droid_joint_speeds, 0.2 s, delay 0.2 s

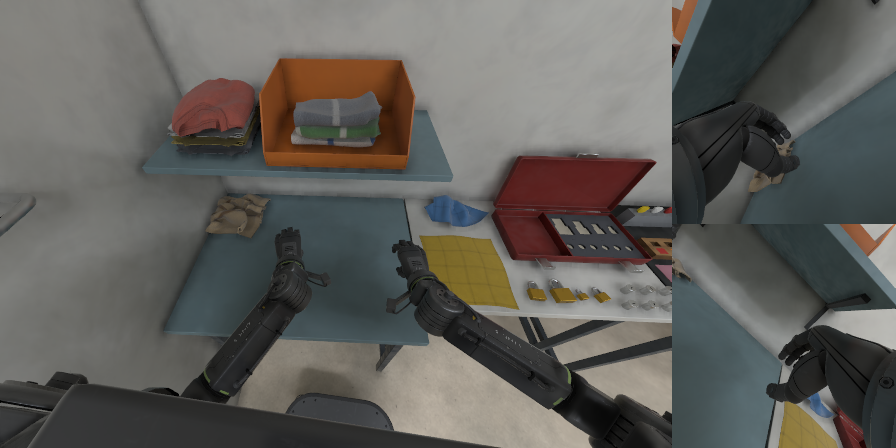R joints 16 43 -56 120 -23 -52 69, 481 -112 924, 49 10 -86, 84 19 50, 36, tips 12 15 104, 18 64 105, 3 64 105, -11 64 102, -23 66 92. L joints -5 14 -27 114 -46 -56 59, 500 165 921, 55 16 -82, -79 -23 -57, 25, tips 12 -21 104, 17 -58 105, 3 -58 105, -11 -59 102, -23 -61 92. Torso joints 815. Base. Head 7 50. Camera 128 8 1480, 63 8 -77, 12 -99 0

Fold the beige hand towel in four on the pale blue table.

[-0.01, 0.00, 0.00, -0.01, -0.01, 0.01, 0.01, 0.55, 0.000, 0.000, 0.000, 0.000, 0.000, 0.000, 0.000, 0.000, 0.000, 0.000, 0.000, 0.000, 0.000, 0.000, 0.000, 0.20, 0.14, 0.20, -0.27, 0.40, -0.03, -0.06, 0.69, 0.000, 0.000, 0.000, 0.000, 0.000, 0.000, 0.000, 0.000, 0.000, 0.000, 0.000, 0.000, 0.000, 0.000, 0.000, 0.001, 0.000, 0.000, 0.00, 0.00, 0.00]
